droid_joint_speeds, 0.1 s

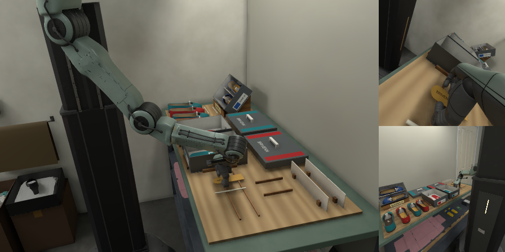R joints -62 30 49 35 -96 -115, 211 487 21, -3 -1 -100, -100 6 3, 28, tips 22 23 129, 22 89 130, 8 53 90, -14 49 80. Torso joints 767. Base. Camera 1217 147 767, -89 19 -41, 25 97 -7

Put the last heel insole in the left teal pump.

[0.00, 0.02, -0.04, 0.00, 0.01, -0.01, 0.75, 0.000, 0.000, 0.000, 0.000, 0.000, 0.000, 0.000, 0.000, 0.000, 0.000, 0.000, 0.000, 0.000, 0.000, 0.000, 0.00]
